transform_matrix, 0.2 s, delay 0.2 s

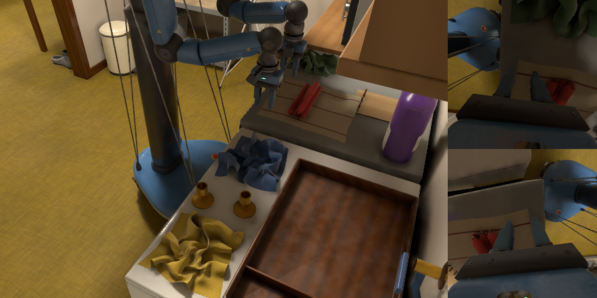R 417 -128 892, 0 0 -100, -100 0 0, 38. L 421 104 892, 0 0 -100, 100 -1 0, 36. Base. Camera 757 -1108 1610, -33 66 -67, 89 45 0
right matrix: -0.005 -1.000 -0.001 0.417 -1.000 0.005 -0.002 -0.128 0.002 0.001 -1.000 0.892; gripper: 0.038
left matrix: 0.012 1.000 -0.001 0.421 1.000 -0.012 -0.002 0.104 -0.002 -0.001 -1.000 0.892; gripper: 0.036
base: 0.000 0.000 0.000

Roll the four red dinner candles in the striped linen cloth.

right matrix: -0.005 -1.000 -0.001 0.417 -1.000 0.005 -0.001 -0.129 0.001 0.001 -1.000 0.883
left matrix: 0.012 1.000 -0.001 0.423 1.000 -0.012 -0.002 0.105 -0.002 -0.001 -1.000 0.883
